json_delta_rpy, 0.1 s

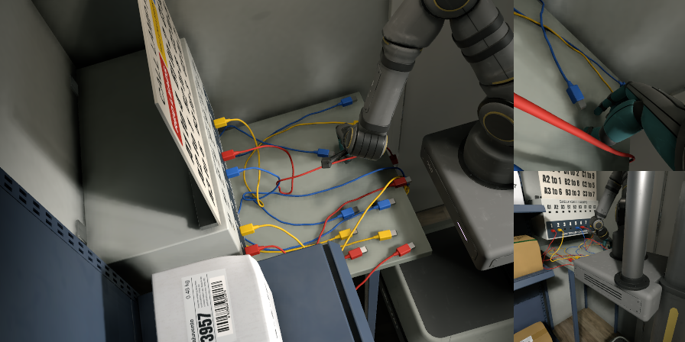R 324 -165 856, 5 -1 -100, -9 -100 0, 14, tips 13 21 104, 13 58 106, 6 37 62. Base. Camera 509 484 1883, 2 -55 -84, -96 23 -17

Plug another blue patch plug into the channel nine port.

{"arm": {"position": {"x": 0.3, "y": 0.0, "z": 1.4}}}
